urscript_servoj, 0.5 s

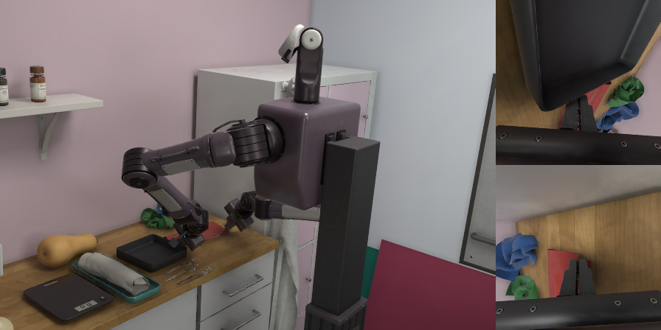R joints -15 5 -18 104 34 -45 -105, 494 -214 908, 66 -19 -73, -75 -7 -66, 2. L joints 72 29 -127 98 4 -44 37, 504 20 907, 65 -31 -69, 75 11 66, 2. Torso joints 883. Base. Camera -760 1257 1708, 60 -75 -27, -77 -64 6
servoj([-0.2609, 0.0858, -0.3113, 1.8206, 0.5914, -0.7889, -1.8259]) # right
rq_move(251) # right
servoj([1.2518, 0.5032, -2.2080, 1.7124, 0.0630, -0.7643, 0.6412]) # left
rq_move(251) # left
set_torso([0.883])
set_base([0.000, 0.000, 0.0000])

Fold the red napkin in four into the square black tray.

servoj([-0.2683, 0.0895, -0.3056, 1.8254, 0.5723, -0.7813, -1.8173]) # right
rq_move(232) # right
servoj([1.2502, 0.5019, -2.2026, 1.7105, 0.0565, -0.7634, 0.6437]) # left
rq_move(233) # left
